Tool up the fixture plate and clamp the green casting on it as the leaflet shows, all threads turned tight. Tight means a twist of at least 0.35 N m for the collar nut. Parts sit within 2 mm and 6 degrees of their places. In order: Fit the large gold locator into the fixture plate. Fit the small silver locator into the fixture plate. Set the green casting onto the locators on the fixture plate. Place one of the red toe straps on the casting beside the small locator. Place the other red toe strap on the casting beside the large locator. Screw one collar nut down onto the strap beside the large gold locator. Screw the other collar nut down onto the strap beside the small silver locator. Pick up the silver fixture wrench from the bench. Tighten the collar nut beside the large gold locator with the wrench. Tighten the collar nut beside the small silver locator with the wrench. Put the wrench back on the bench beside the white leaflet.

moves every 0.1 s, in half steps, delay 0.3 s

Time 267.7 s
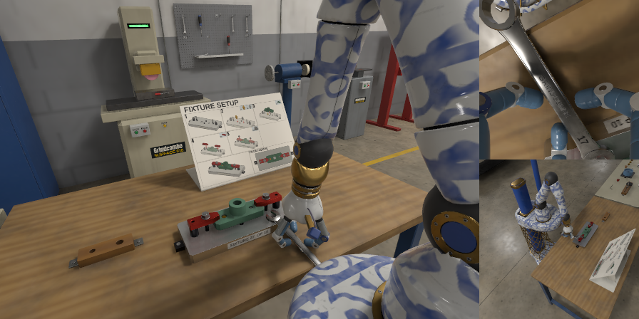C524 R530609372494599511413489548035t500475633i522513633m477513633e544469341

Rt500500499i500500499m505498500
Rt500498499m505498499
Rm506497499
hold
Rm505498499
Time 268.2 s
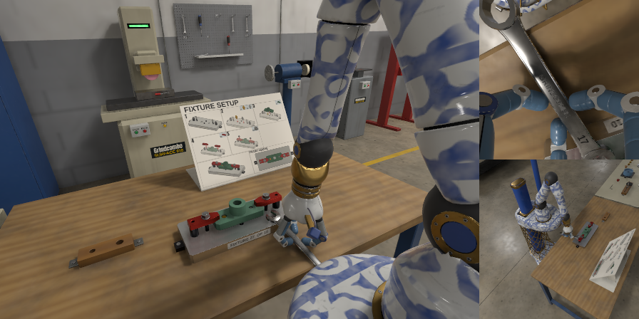C524 R530609372494599511413489548025t500479633i518510634m482510633e544469341

Rm506498499
Rt500502500i498499499m502500499
Rt500504499i495498498m504498497
Rt500505498i493497496m506498495
Rm506498496
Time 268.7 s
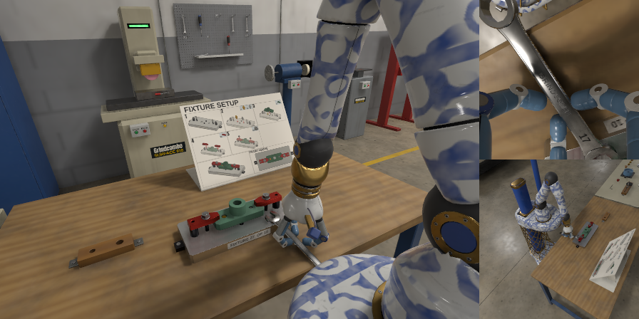C524 R530609372494599511413489548024t500477632i520511633m487507633e544469341

hold
hold
hold
hold
hold
hold
